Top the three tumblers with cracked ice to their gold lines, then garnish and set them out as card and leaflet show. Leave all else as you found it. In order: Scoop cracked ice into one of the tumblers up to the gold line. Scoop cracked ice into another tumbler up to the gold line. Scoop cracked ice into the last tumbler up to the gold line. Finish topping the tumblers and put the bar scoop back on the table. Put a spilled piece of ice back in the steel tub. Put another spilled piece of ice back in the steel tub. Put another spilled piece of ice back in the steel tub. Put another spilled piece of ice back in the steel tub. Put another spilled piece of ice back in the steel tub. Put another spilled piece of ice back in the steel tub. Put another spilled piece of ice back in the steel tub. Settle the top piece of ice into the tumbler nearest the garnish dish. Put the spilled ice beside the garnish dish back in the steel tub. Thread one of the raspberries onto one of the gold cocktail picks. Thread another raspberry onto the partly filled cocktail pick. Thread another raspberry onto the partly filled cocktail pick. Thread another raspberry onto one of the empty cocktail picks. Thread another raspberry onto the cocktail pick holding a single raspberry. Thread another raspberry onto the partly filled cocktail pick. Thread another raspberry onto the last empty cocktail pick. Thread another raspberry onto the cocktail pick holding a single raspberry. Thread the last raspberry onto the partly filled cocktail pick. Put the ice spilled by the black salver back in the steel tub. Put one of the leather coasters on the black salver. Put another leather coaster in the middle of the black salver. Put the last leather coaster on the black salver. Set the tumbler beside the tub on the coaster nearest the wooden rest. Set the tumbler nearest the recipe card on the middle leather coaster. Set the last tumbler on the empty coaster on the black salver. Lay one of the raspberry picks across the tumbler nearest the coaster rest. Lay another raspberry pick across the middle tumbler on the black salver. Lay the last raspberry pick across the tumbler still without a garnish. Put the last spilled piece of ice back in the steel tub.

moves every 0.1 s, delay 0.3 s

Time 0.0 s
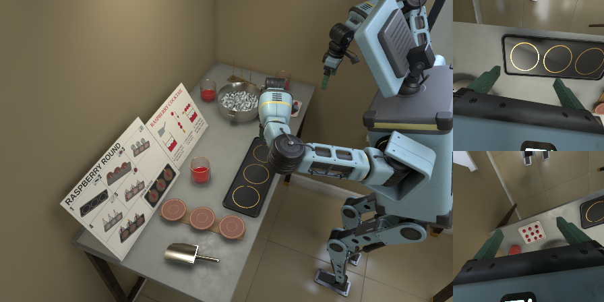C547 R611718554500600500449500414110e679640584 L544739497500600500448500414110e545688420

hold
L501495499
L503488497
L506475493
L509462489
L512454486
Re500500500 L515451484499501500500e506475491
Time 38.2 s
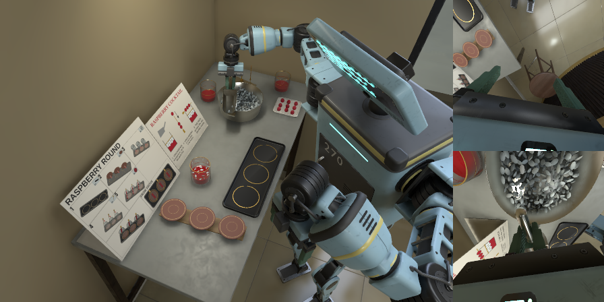C547 R507739567499597475600500494015e583677573 L537683347500600500543500410110e595662309

R515490530509502499500
R508485522514501498500
R503482516517501497500e505487498
R502481514518500497500
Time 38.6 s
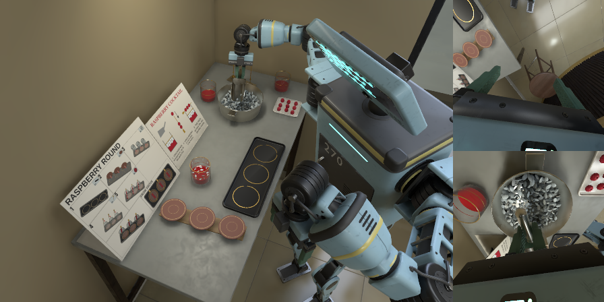C547 R518738586497597477599500488015e591676573 L537683347500600500543500410110e595662309

R502481513518500497500
R502481513517500498500
R502485510514500499500
R501490507510500499500
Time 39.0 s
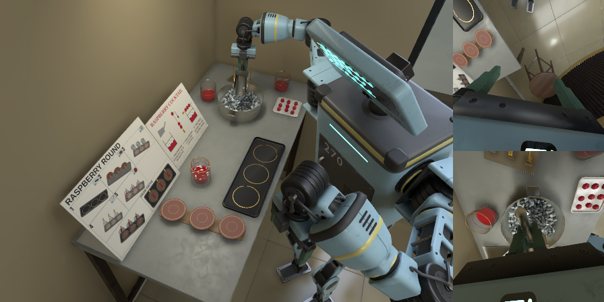C547 R520730595500600502599500487015e594670572 L537683347500600500543500410110e595662309

R500494504
R500498501
hold
hold
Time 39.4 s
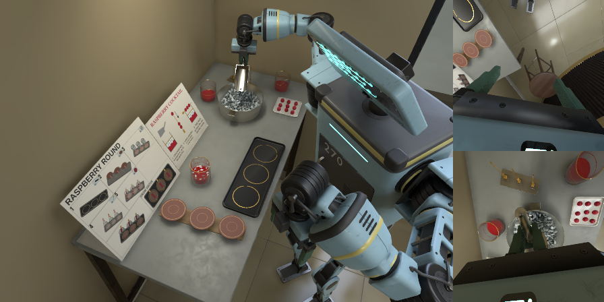C547 R521724599503597523599500487015e595664571 L537683347500600500543500410110e595662309

hold
hold
hold
hold
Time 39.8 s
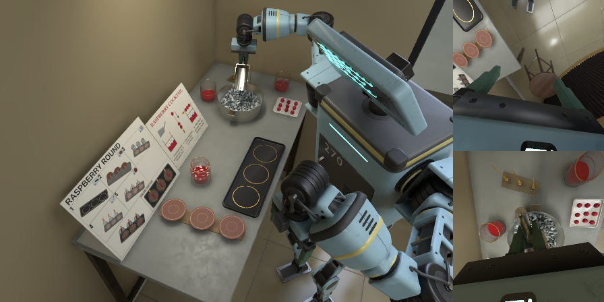C547 R521723600503597524599500487015e595664571 L537683347500600500543500410110e595662309

hold
hold
hold
hold
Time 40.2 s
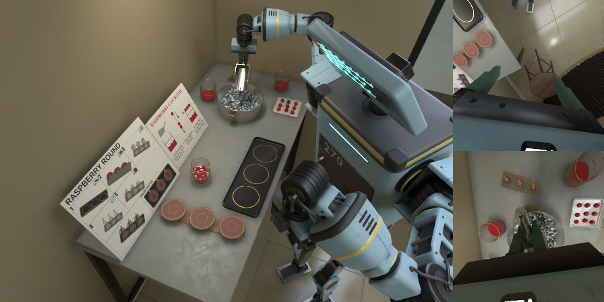C547 R521723599503597524599500487015e595664571 L537683347500600500543500410110e595662309

hold
hold
hold
hold
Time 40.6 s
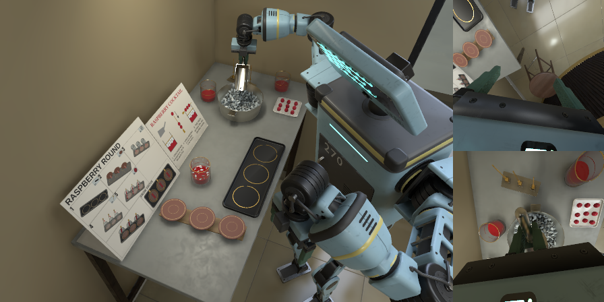C547 R521723599503597524599500487015e595664571 L537683347500600500543500410110e595662309

hold
hold
hold
hold
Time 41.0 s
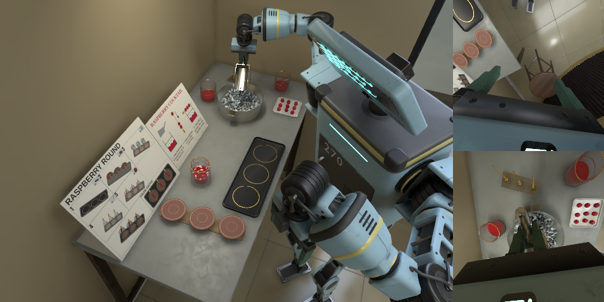C547 R521723599503597524599500487015e595664571 L537683347500600500543500410110e595662309

hold
hold
hold
hold
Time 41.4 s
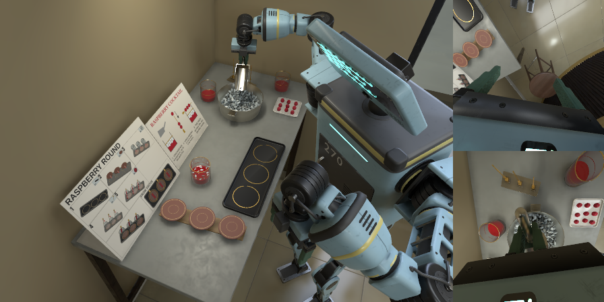C547 R521723599503597524599500487015e595664571 L537683347500600500543500410110e595662309

hold
hold
hold
hold
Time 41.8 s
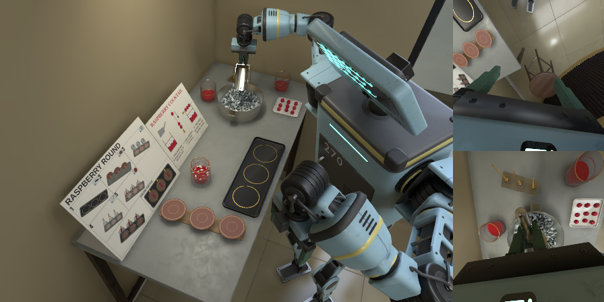C547 R521723599503597524599500487015e595664571 L537683347500600500543500410110e595662309

hold
hold
hold
hold
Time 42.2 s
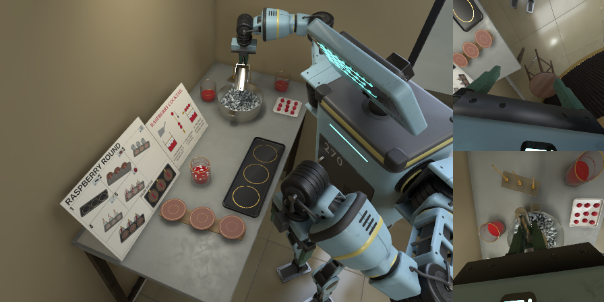C547 R521723599503597524599500487015e595664571 L537683347500600500543500410110e595662309

hold
hold
hold
hold
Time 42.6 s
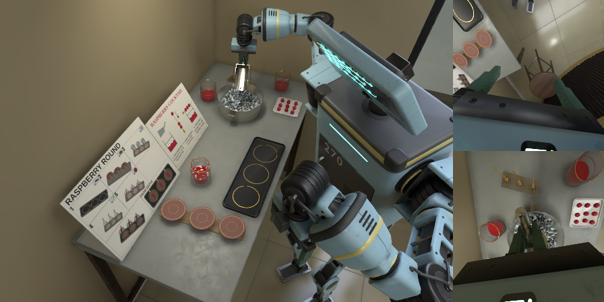C547 R521723599503597524599500487015e595664571 L537683347500600500543500410110e595662309

hold
hold
hold
hold
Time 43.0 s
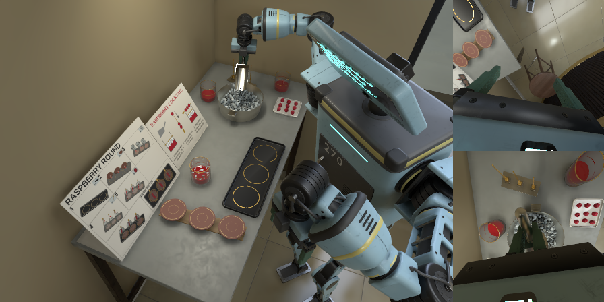C547 R521723599503597524599500487015e595664571 L537683347500600500543500410110e595662309

hold
hold
hold
hold
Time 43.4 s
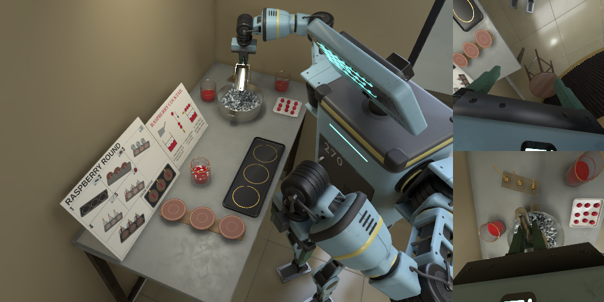C547 R521723599503597524599500487015e595664571 L537683347500600500543500410110e595662309

hold
hold
hold
hold
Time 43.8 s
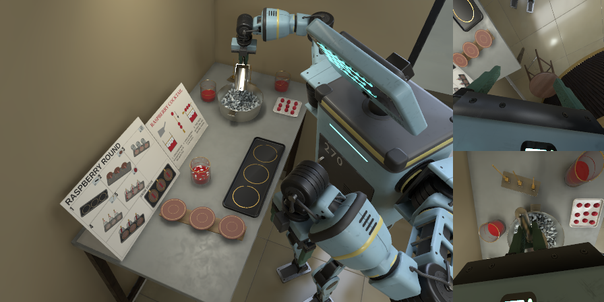C547 R521723599503597524599500487015e595664571 L537683347500600500543500410110e595662309

hold
hold
hold
hold
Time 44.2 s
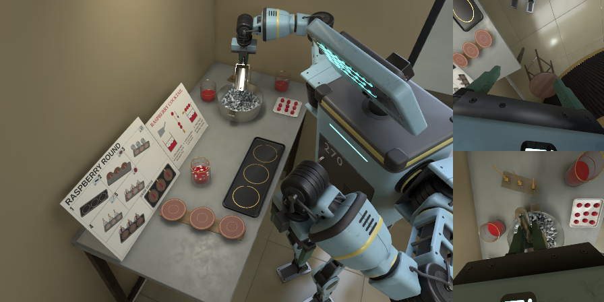C547 R521723599503597524599500487015e595664571 L537683347500600500543500410110e595662309

hold
hold
hold
hold
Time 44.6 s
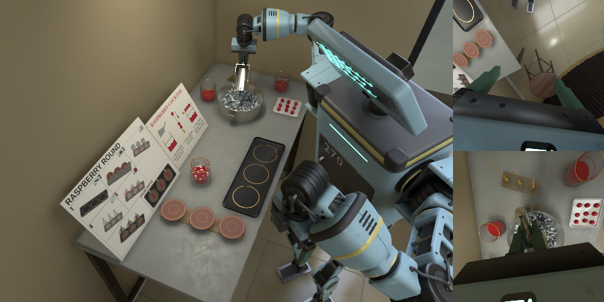C547 R521723599503597524599500487015e595664571 L537683347500600500543500410110e595662309

hold
hold
hold
hold
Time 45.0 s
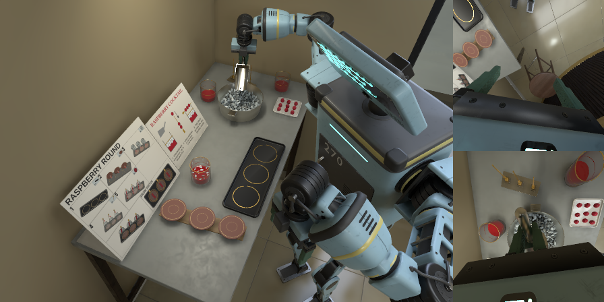C547 R521723599503597524599500487015e595664571 L537683347500600500543500410110e595662309

hold
hold
hold
hold
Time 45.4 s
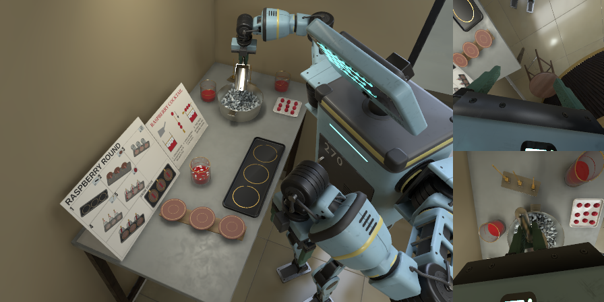C547 R521723599503597524599500487015e595664571 L537683347500600500543500410110e595662309

hold
hold
hold
hold
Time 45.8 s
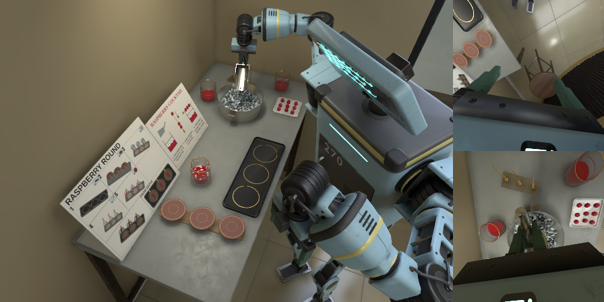C547 R521723599503597524599500487015e595664571 L537683347500600500543500410110e595662309

hold
hold
hold
hold
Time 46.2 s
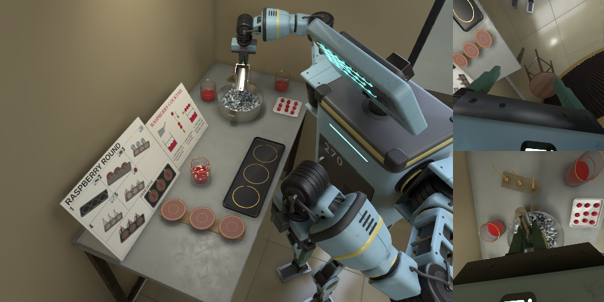C547 R521723599503597524599500487015e595664571 L537683347500600500543500410110e595662309

hold
hold
hold
hold
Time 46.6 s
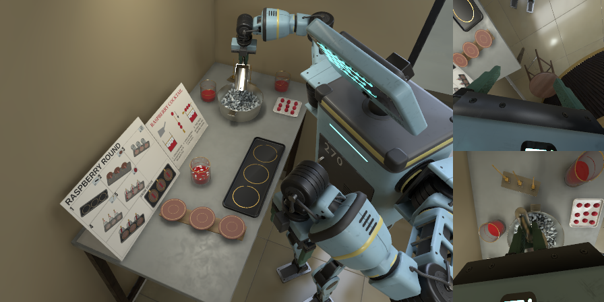C547 R521723599503597524599500487015e595664571 L537683347500600500543500410110e595662309

hold
hold
hold
hold
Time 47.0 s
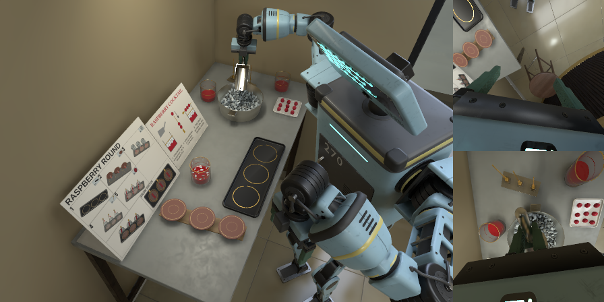C547 R521723599503597524599500487015e595664571 L537683347500600500543500410110e595662309

hold
hold
hold
hold
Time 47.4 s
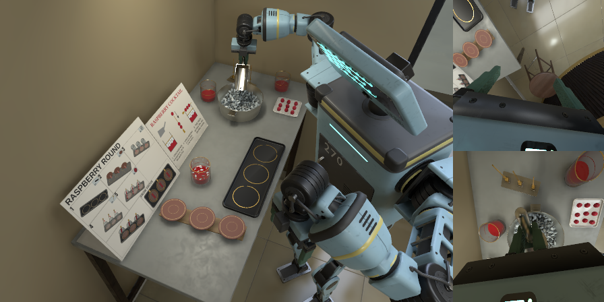C547 R521723599503597524599500487015e595664571 L537683347500600500543500410110e595662309

hold
hold
hold
hold
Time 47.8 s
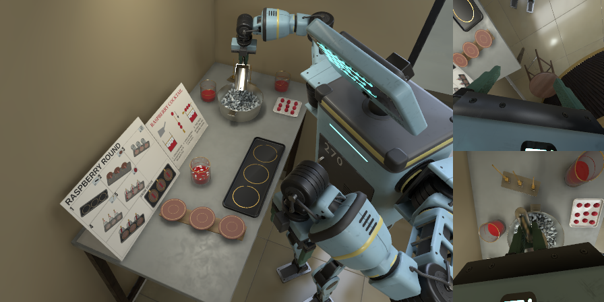C547 R521723599503597524599500487015e595664571 L537683347500600500543500410110e595662309

hold
hold
hold
hold
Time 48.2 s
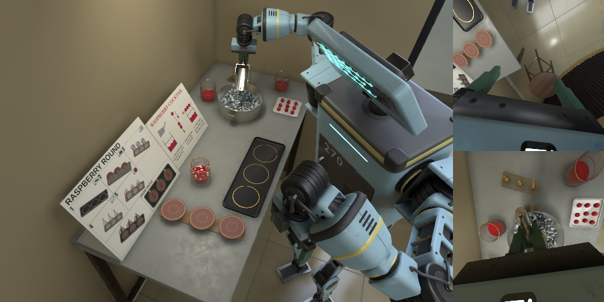C547 R521723599503597524599500487015e595664571 L537683347500600500543500410110e595662309

hold
hold
hold
hold
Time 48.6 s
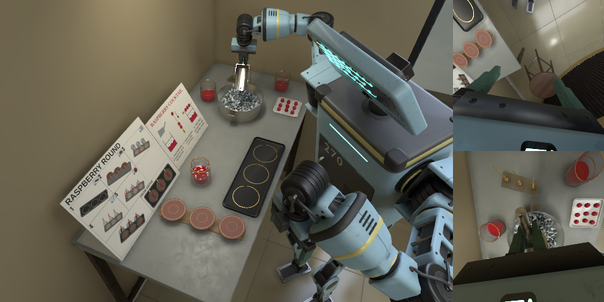C547 R521723599503597524599500487015e595664571 L537683347500600500543500410110e595662309

hold
hold
hold
hold
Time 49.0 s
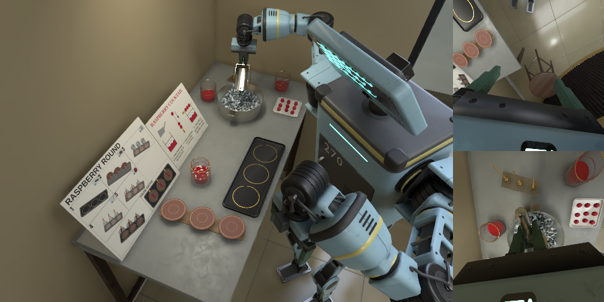C547 R521723599503597524599500487015e595664571 L537683347500600500543500410110e595662309

hold
hold
hold
hold
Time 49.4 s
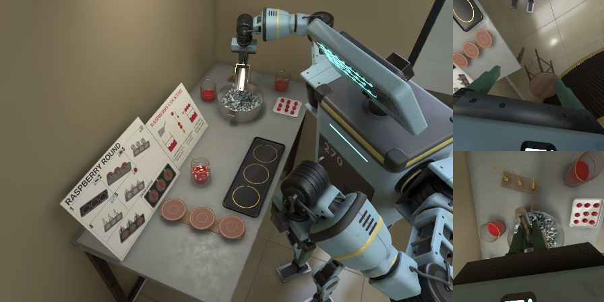C547 R521723599503597524599500487015e595664571 L537683347500600500543500410110e595662309

hold
hold
hold
hold
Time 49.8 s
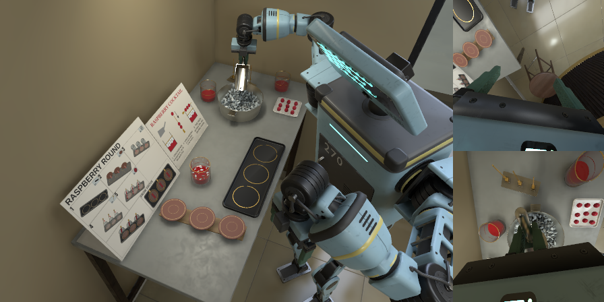C547 R521723599503597524599500487015e595664571 L537683347500600500543500410110e595662309

hold
hold
hold
hold
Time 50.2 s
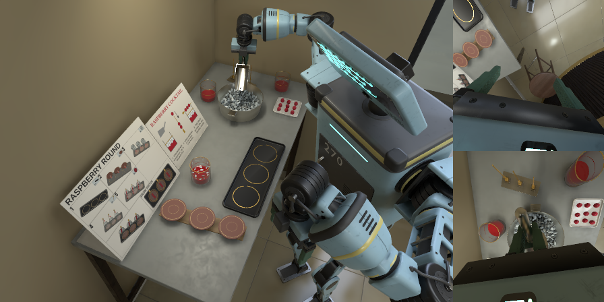C547 R521723599503597524599500487015e595664571 L537683347500600500543500410110e595662309

hold
hold
hold
hold
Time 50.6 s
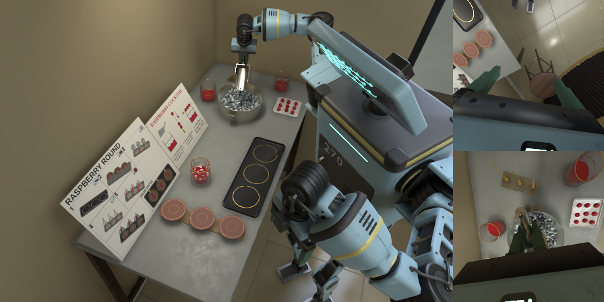C547 R521723599503597524599500487015e595664571 L537683347500600500543500410110e595662309

hold
hold
hold
hold
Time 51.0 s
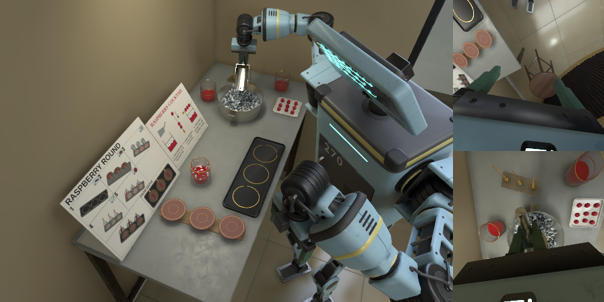C547 R521723599503597524599500487015e595664571 L537683347500600500543500410110e595662309

hold
hold
hold
hold
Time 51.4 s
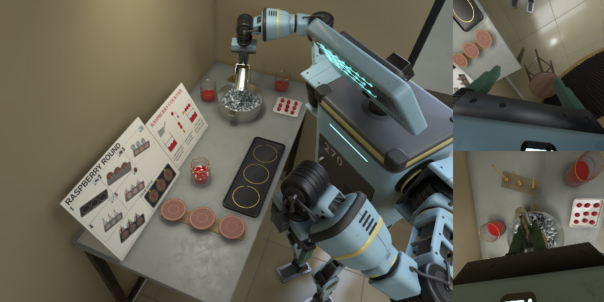C547 R521723599503597524599500487015e595664571 L537683347500600500543500410110e595662309

hold
hold
R501507506503500499500
R502515513507500499500
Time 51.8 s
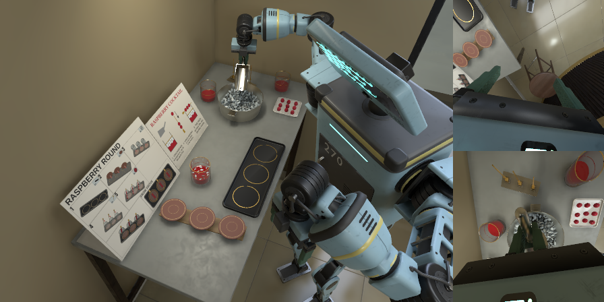C547 R521723599503597524599500487015e595664571 L537683347500600500543500410110e595662309

R502523519511500499500e496504501
R502528522513500498500e494505502
R501524515511500499500
R500517507508500499500
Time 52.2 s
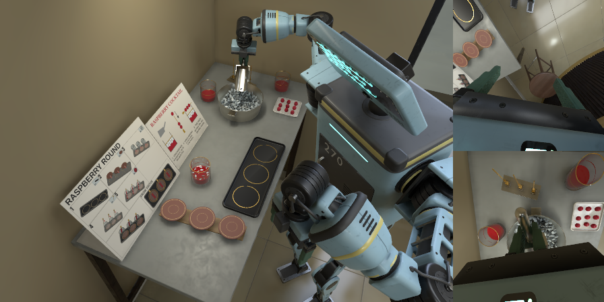C547 R521726602504596529599500487015e594664571 L537683347500600500543500410110e595662309

R500513500506500499500
R500510496504500500500
R500509495504500500500
R500509495504500499500
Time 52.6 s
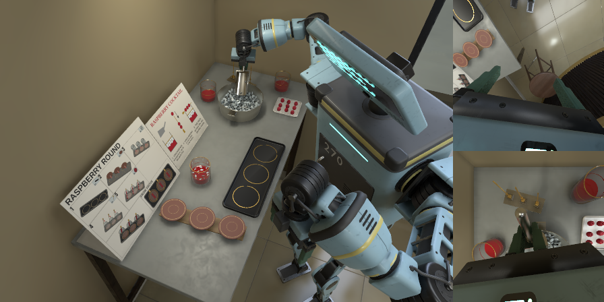C547 R522737609506590544599500487015e591665572 L537683347500600500543500410110e595662309

R499509495
R499509496
R500509497
R500509498499500500500
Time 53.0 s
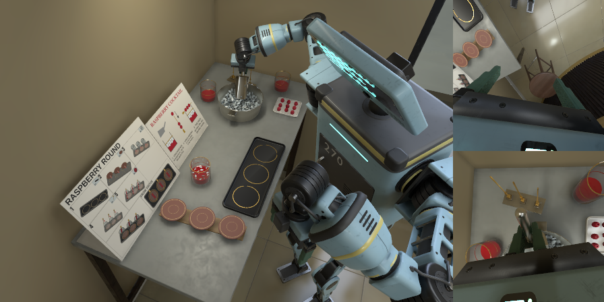C547 R522741607506587549599500488015e589665572 L537683347500600500543500410110e595662309

R499508498497500501500
R499508499497501501500
R500508499497501500500
R500509498497500500500
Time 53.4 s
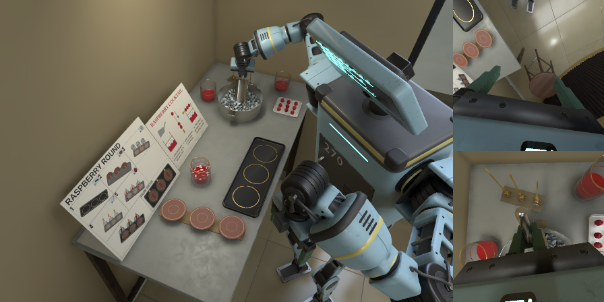C547 R521745605506587549599500488015e588666572 L537683347500600500543500410110e595662309

R500509498497499501500e501506501
R500509498497500501500e501507501
R499508498497500500500
R499508497496500500500
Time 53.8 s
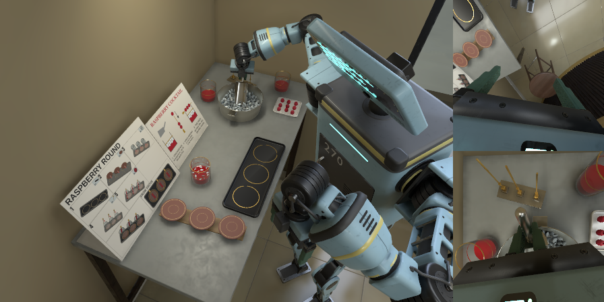C547 R521749605506590544599500487015e587667572 L537683347500600500543500410110e595662309

R499508494494500501500
R498509492493500501500
R498509492492500501500
R498509492491499501500
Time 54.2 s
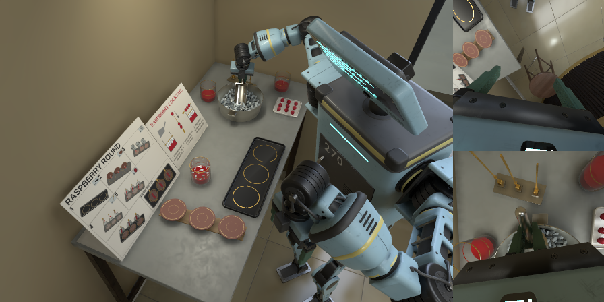C547 R521752604505592539599500487015e587669573 L537683347500600500543500410110e595662309

R498509492491500502500
R499509492491500502500
R499508492492500501500
R498507492493500501500
